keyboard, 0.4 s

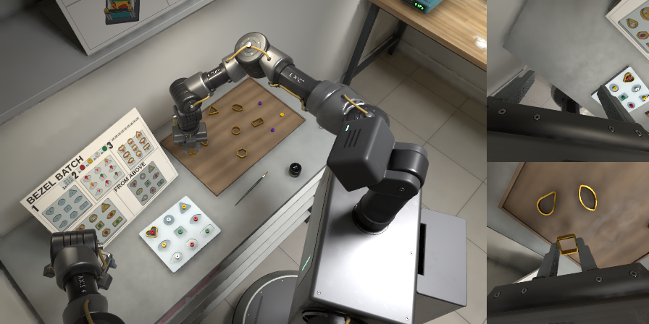R -131 1204 777, -1 100 0, 98 1 18, 31. L -320 1077 263, 0 100 0, 27 0 96, 110. Base. Camera 1267, 4 86 52, 100 -4 0

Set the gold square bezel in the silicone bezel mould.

R> r2 s107 q12 x5
